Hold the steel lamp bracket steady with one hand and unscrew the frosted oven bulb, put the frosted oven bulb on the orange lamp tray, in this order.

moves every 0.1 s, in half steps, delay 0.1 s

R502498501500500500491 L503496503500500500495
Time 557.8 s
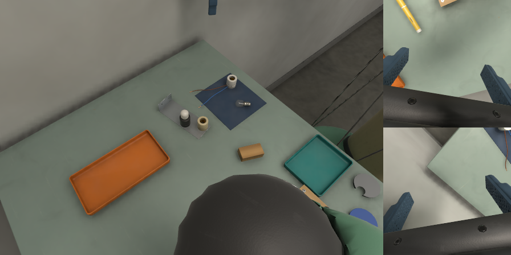C559 R512601416500600500509500400110e606593487 L509593253500600500509500400110e626539203

R501510475499502508500 L500500515500504500500
R499528433499502519481 L496508537500508500490
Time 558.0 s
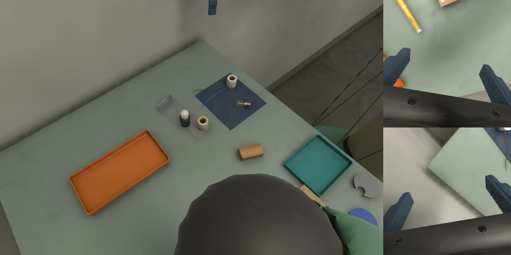C559 R512601416500600500509500400107e606593487 L509593254500600500509500400105e626539203

R499542400498504527500 L491518565500516500500
R496544391498504532494 L487524587500522500491
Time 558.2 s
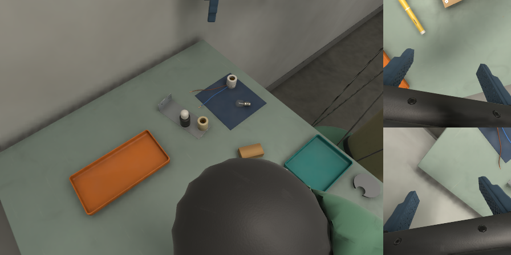C559 R512605407492600500508500400091e607595484 L509595258500600500505500400096e625540204

R498538402497504529500 L483526597500524500500
R499532416499504525493 L483528601500524500491
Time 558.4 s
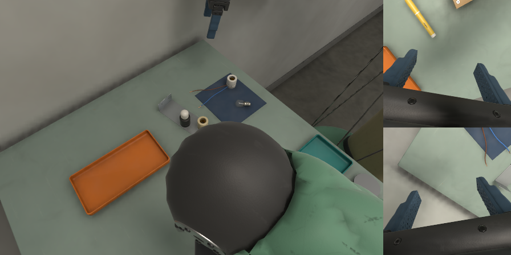C559 R511610396481598499506500400085e609598479 L507598267500600500497500400087e621543208

R500530425499504523500 L485528604499526502500
R499528426499502523494 L486526604499526502491
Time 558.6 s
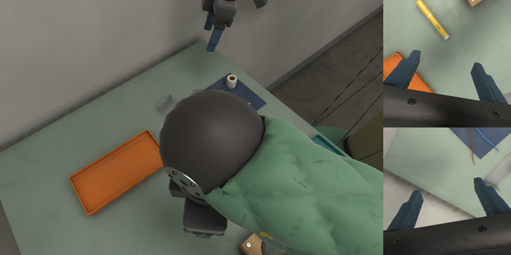C559 R511613387473596499504500400078e610600474 L505601277501600500488500401078e616547213

R498526428497502523500 L485526602499524502500
R500526425497502523493 L485528602500524500491
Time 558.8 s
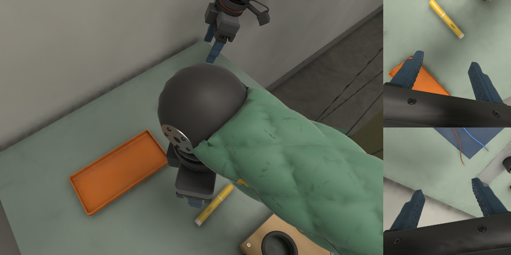C559 R511617380465594499504501400072e612602470 L503604288500600500478500402069e611550218

R499528426498502521500 L484528599500526500500
R500530425500502522496 L483528601500526500492
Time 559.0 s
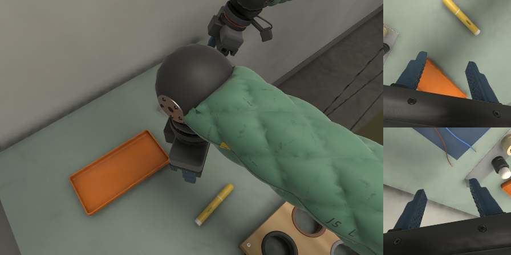C559 R510620372459591499503500400065e613604466 L501608298500600500470500405060e606553224

R499528426500504522500 L485528604500526500500
R502528425499504523500 L485530604500526500500
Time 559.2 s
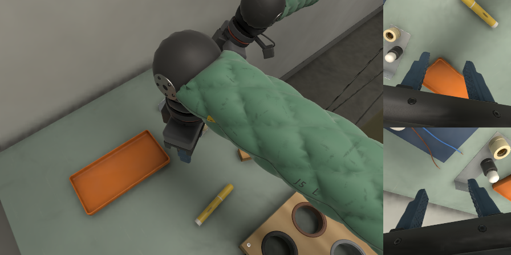C559 R510623364452588499502500400061e614606461 L499611308500600500461500408052e602555230

R499526426499502523500 L485528604499526502500
R500526429500502522500 L484526599499524502500
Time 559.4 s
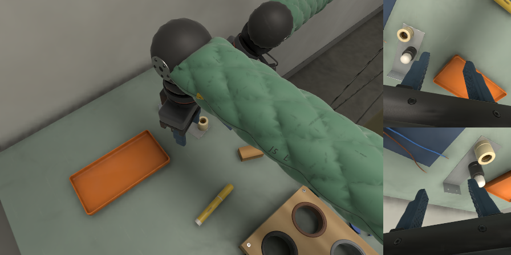C559 R510626356445584500500500400061e615608455 L497615319501600500453500412052e597558238

R501522434499502519500 L486524594500522500500
R500520440499502519500 L488524585502520501497
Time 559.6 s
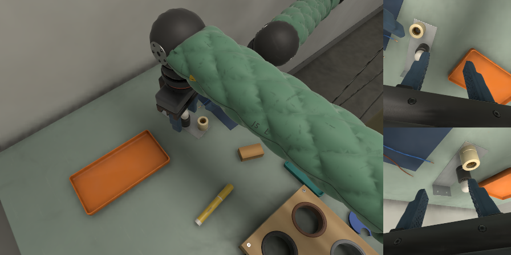C559 R510630347438578501499500400061e617609448 L495618331501600500444500417052e590560248

R500514452500502515500 L490518567502516501497
R504512463500502511500 L495512552499514502497
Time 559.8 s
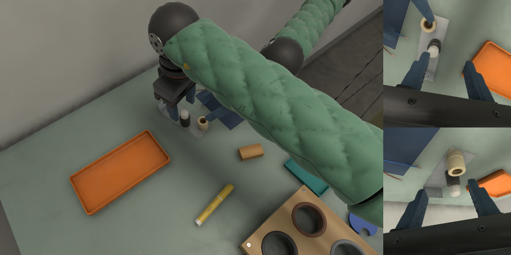C559 R509631343434575501499500400061e617610445 L494620337500600500440500420051e589561251

R504504480500500506500 L497504529
R502502494499500504500
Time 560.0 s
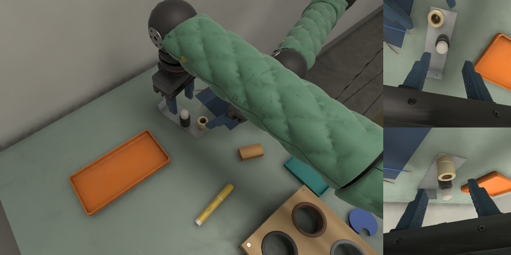C559 R510633339432573502498500400061e618610441 L493622342500600500436500423049e586562256

L502498505
hold
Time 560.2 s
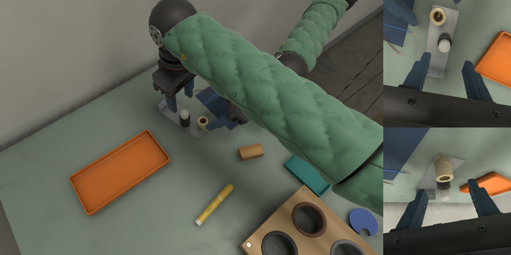C559 R510633339431573501498500400061e618610441 L493622342500600500436499423049e586562257

hold
hold
R496512505500500500492 L506510502500502500496
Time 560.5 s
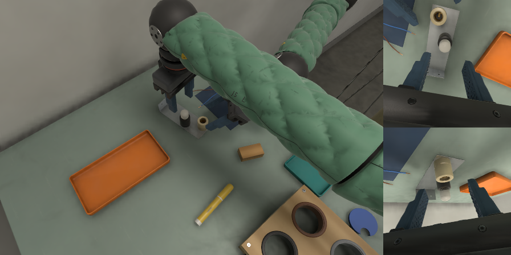C559 R510633339431573501498500400061e619611441 L493622342500600500436500423049e586562257

R491526505500500500491 L509524504501502498492
R484540507 L509538504
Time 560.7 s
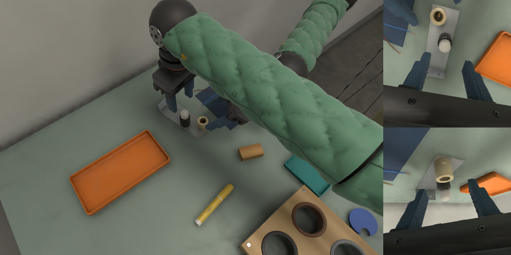C559 R509634339431573501498500400058e619611441 L493622342500600500436500423049e586562257

R479540504500500500500e482492491 L507544503
R481534503 L506550502
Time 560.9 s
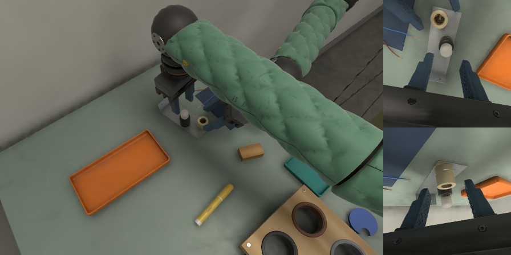C559 R508638339431573501498500400052e619611441 L494626342501600500436500424041e587564257

R487520501500500500460 L504546501499500502497
R495510502500500500460 L502534501
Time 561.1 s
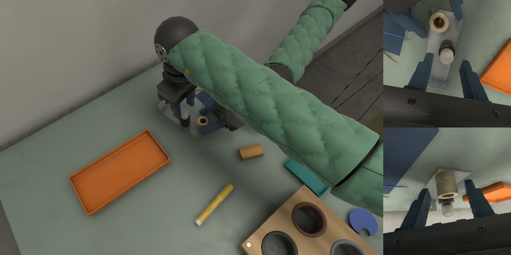C559 R505643339432573502498500400043e617610441 L494633342501600500436501423038e588566259

R499500502500500500468 L503522503
hold
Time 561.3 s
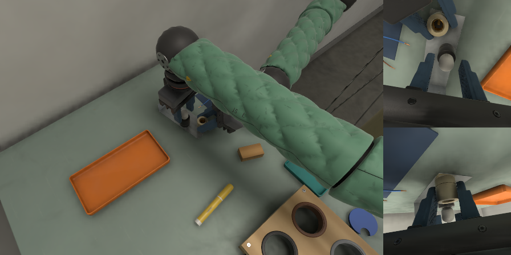C559 R504644339432573502498500400029e617610440 L494636342500600500436500424038e589567259

L501502503
hold
